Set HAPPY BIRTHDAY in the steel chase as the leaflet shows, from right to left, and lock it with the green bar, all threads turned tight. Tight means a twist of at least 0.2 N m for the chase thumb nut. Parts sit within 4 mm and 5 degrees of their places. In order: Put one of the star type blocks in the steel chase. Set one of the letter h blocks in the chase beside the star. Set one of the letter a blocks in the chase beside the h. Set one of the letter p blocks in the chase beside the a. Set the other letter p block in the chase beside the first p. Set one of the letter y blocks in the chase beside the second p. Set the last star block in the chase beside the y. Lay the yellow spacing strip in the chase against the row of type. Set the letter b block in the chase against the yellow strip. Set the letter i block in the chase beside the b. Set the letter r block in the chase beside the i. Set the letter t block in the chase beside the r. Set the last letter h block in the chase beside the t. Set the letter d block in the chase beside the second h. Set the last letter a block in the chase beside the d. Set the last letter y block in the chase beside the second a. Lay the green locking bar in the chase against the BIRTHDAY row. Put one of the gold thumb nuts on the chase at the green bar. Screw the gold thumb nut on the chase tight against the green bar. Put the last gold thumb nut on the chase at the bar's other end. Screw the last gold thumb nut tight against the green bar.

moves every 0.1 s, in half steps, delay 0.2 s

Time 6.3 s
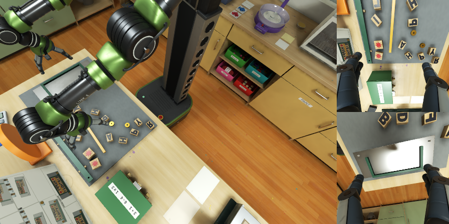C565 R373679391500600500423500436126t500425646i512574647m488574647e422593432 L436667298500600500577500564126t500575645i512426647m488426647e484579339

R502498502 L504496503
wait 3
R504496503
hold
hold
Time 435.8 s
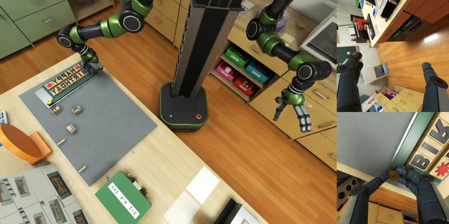C565 R408711409497600501404497527016t500483645i512516646m488516647e473621415 L649657316516562423489579561126t500575645i512426647m488426647e626632429

R502496502498640500500
R502496502498640500500
R502498502498638502500
R502498502500638502500
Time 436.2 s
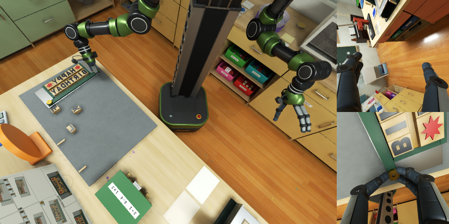C565 R408711409499600503455497589016t500483645i512516646m488516647e482625418 L649657316516562423489579561126t500575645i512426647m488426647e626632429

R502498502500638502500
R502498504500640502500
R502498504500638502500
R502498504500628502500
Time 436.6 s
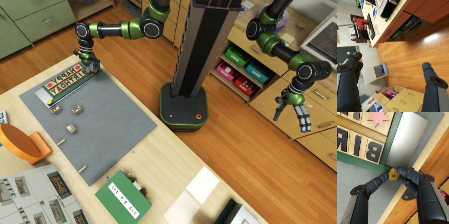C565 R408711409502600503535497593016t500483645i512516646m488516647e495629418 L649657316516562423489579561126t500575645i512426647m488426647e626632429

R502498504501618504500
R502498502502594504500
R502498502502558504500
hold
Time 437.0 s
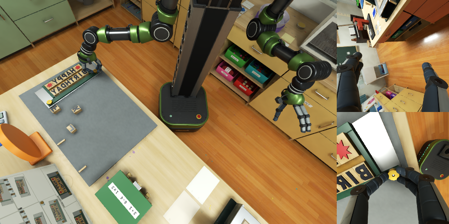C565 R408711409504600500587496549016t500483645i512516646m488515647e505631416 L649657315516562423489579561126t500575645i512426647m488426647e626632429

R502496502
hold
hold
Rt500505498i500497499m500496498
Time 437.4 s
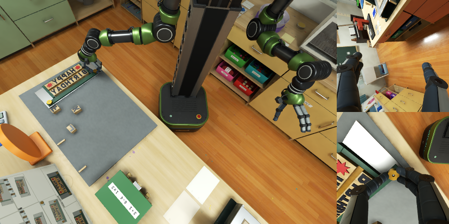C565 R407711409503600499599498517016t500483645i512516646m488515647e507632416 L649657316516562423489579561126t500575645i512426647m488426647e626632429

R502496502502496502500t500501500i500499500m500499500
R502490502502484502500t500499500i500501500m500501500
R502482500502468502500t500497500i500503500m500503500
R502480502502444500500t500497500i500504500m500504500
R502484502500420500500t500497500m500505500
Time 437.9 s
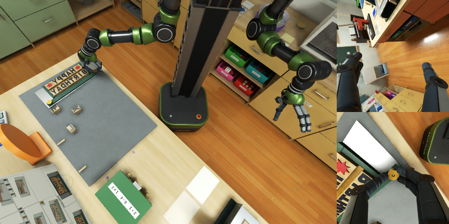C565 R408711409502600500598498519018t500481646i512516646m488516647e507632416 L649657316516562423489579561126t500575645i512426647m488426647e626632429

R500490502500392500500i500503500m500504500
R500494500500372500500t500498500i500502500
R500498500500360502500
R500498500498356502500i500501500
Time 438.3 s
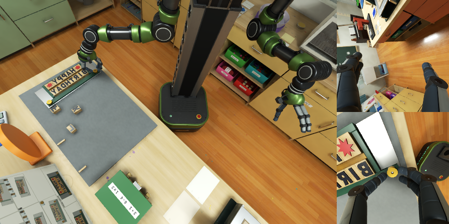C565 R408708409503600502581497558025t500478646i512520646m488521647e505631416 L649657315516562423489579561126t500575645i512426647m488426647e626632429

R500498502498354500500
R502496502498354498500
R502498502500356498500
R504498501500356498500
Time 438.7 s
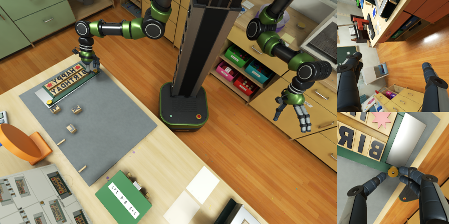C565 R408708409499600503522497598028t500477646i512521646m488522647e493629418 L649657316516562423489579561126t500575645i512426647m488426647e626632429

R504498501502356498500
R504498503502356498500
R504498503504356499500
R502498504504356499500
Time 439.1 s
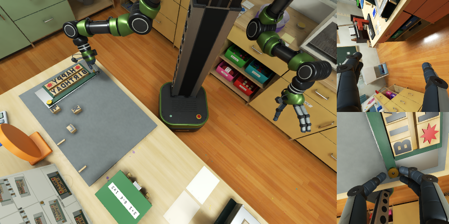C565 R408708409497600501431497573028t500477646i512522646m488522647e480624418 L649657316516562423489579561126t500575645i512426647m488426647e626632429

R502496504504354499500
R502498504504354499500
R502498504504356499500
R502498504504356499500
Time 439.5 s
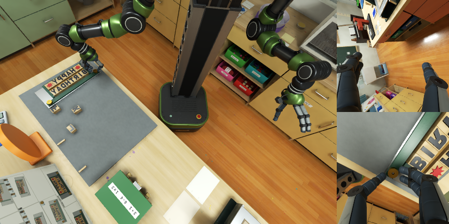C565 R408708409496600499400496495028t500477646i512522646m488522647e474621414 L649657316516562423489579561126t500575645i512426647m488426647e626632429

R501498504504356501500
R501498504502354502500
R501498504502354502500
R501498504502354502500
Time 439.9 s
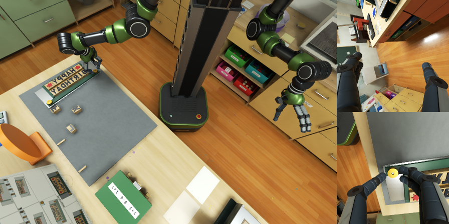C565 R408708409498600497430496428028t500477646i512522646m488522647e479624410 L649657315516562423489579561126t500575645i512426647m488426647e626632429

R501498504502356504500
R500498502502356504500
R500498502501356504500
R498498502501358504500
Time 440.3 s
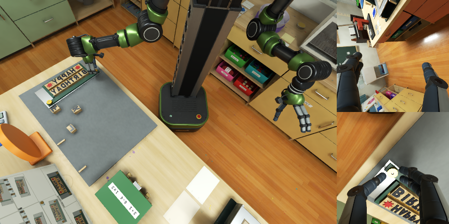C565 R408708409502600496520496402028t500477646i512522646m488522647e492629411 L649657315516562423489579561126t500575645i512426647m488426647e626632429

R498502502501370506500
R496506501499386506500
R498510500499414506500
R498512502499438504500
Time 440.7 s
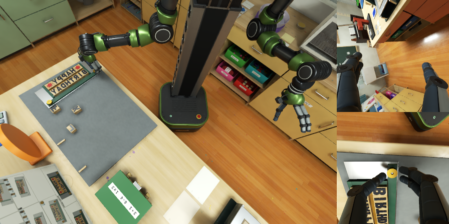C565 R408708409504600499587496450028t500477646i512522646m488522647e504631414 L649657316516562423489579561126t500575645i512426647m488426647e626632429

R498508502500464502500
hold
hold
hold
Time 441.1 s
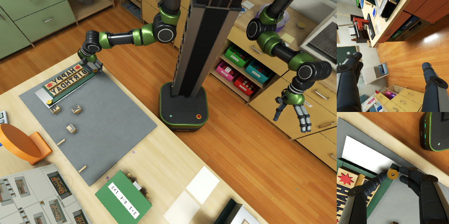C565 R408710409503600500600497491028t500477646i512522646m488522647e507632415 L649657316516562423489579561126t500575645i512426647m488426647e626632429

hold
R502500502t500505500i500495500m500495500
R502502500498502500500
Rt500505500m500495500
R502502502500504500500t500501500i500495500m500495500
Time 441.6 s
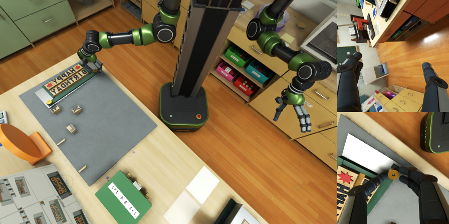C565 R408710409502600500600498493024t500479646i512520646m488520647e507632415 L649657316516562423489579561126t500575645i512426647m488426647e626632429

R502500502500508500500i500500501m500495500
R502500502500518500500t500502499i500499499m500499499
R502500502500548500500t500506498i500497499m500497499
R502500502500578500500t500510497i500495498m500495498
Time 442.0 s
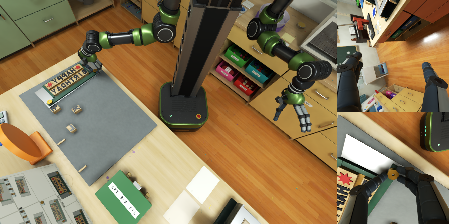C565 R408710409502600499599498490019t500480646i512517647m488516647e507631415 L649657316516562423489579561126t500575645i512426647m488426647e626632429

R502500504500606500500t500508498i500497499m500496499
R502500504500622500500t500508497i500497499m500495498
R504500503500632500500t500509497i500496499
R504498503500638500500t500510497m500494498
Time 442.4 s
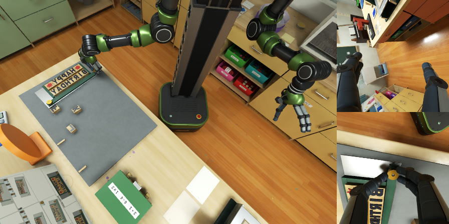C565 R408711409502600498589497454018t500481646i512516646m488516647e504631414 L649657316516562423489579561126t500575645i512426647m488426647e626632429

R504498501500638498500
R502498502500638498500t500509497m500493498
R504498501500638498500
R504498501500638498500
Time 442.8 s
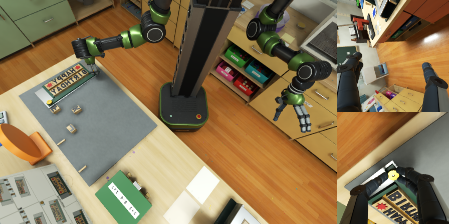C565 R408711410499600496518496402017t500482645i512515646m488516647e494629411 L649657316516562423489579561126t500575645i512426647m488426647e626632429

R504498501499638496500
R502498500499638496500
R502498500499638496500
R502498500500638498500
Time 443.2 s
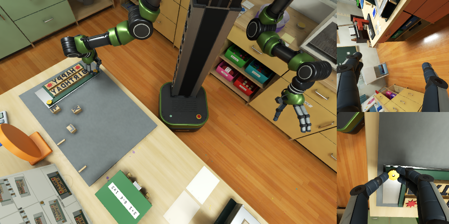C565 R408711410497600497440496420017t500482645i512515646m488517647e481624410 L649657316516562423489579561126t500575645i512426647m488426647e626632429

R502498502498638498500
R502498500498638498500
R502498500498638498500
R502498500498638498500
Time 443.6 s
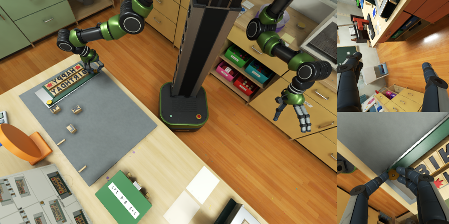C565 R408711409496600500401496490017t500482645i512515646m488517647e472620412 L649657316516562423489579561126t500575645i512426647m488426647e626632429

R502498500498638500500
R502498502498638500500
R500498502498638500500
R500498502498638500500
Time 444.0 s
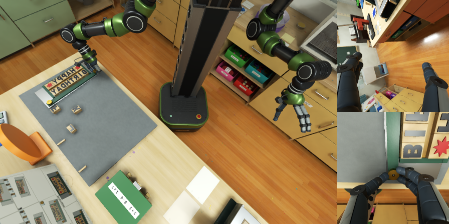C565 R408711409497600502425497567016t500483645i512516646m488517647e476622417 L649657316516562423489579561126t500575645i512426647m488426647e626632429

R500498502498638500500
R500498502498638500500
R500498502498614502500
R502496502498570502500
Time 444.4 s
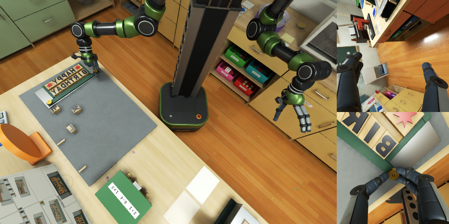C565 R408711409500600503498497600016t500483645i512516646m488516647e488627418 L649657316516562423489579561126t500575645i512426647m488426647e626632429

hold
R502498502
Rt500507498i500495498m500493497
hold
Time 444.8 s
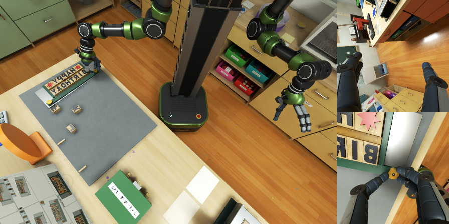C565 R408710409501600501539499592015t500483645i512516646m488516647e496630418 L649657316516562423489579561126t500575645i512426647m488426647e626632429

Rt500503499i500497499m500497499
Rt500501500i500501500m500500501
R502496502506492499500t500499500i500502500m500502500
R502490500516480496500t500498500i500503500m500503500
R502486500520460495500t500496500i500504500m500504500
R502484500514436496500i500504500m500504500
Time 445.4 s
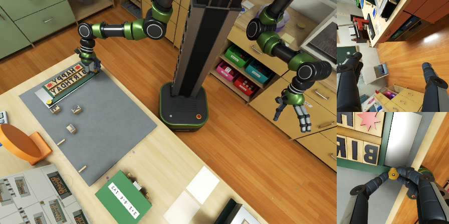C565 R408710409501600502537498593018t500482645i512517646m488516647e497630418 L649657316516562423489579561126t500575645i512426647m488426647e626632429

R502488502506410499500m500504500
R502492502502388500500i500502500
R502496502500374500500t500499500
R504498501500366500500
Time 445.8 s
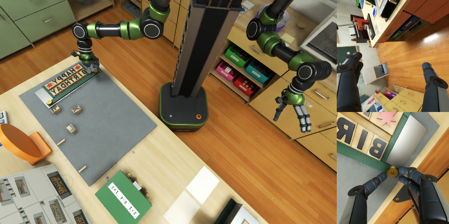C565 R408708409500599511505489599026t500478645i512521646m488521647e492629417 L649657315516562423489579561126t500575645i512426647m488426647e626632429

R504498501500364498500
R504498501500364498500
R502496504502364498500
R502496504502364500500
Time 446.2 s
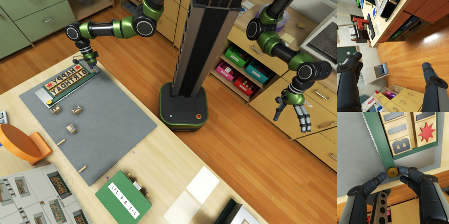C565 R408708409491599508434488574028t500477645i512522646m488522647e484626417 L649657316516562423489579561126t500575645i512426647m488426647e626632429

R502498504500364500500
R502498504500364500500
R502498504502364500500
R501498504502364500500
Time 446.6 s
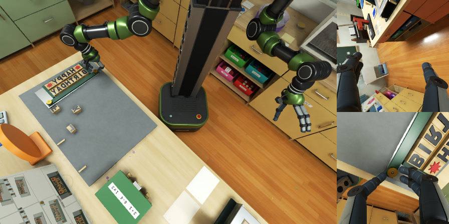C565 R408708409487599500401487502028t500477645i512522646m488522647e480624414 L649657316516562423489579561126t500575645i512426647m488426647e626632429

R500498502502364500500
R498498502502364500500
R500498502502364502500
R501498504502364502500
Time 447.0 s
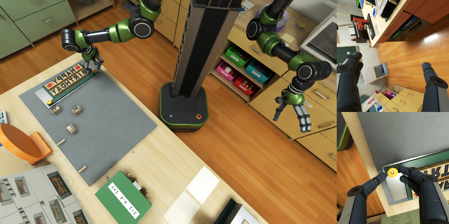C565 R408708410492599491431488429028t500477645i512522646m488522647e483625412 L649657316516562423489579561126t500575645i512426647m488426647e626632429

R500498502500364502500
R500498500500364502500
R500498500500364502500
R500498500500364502500
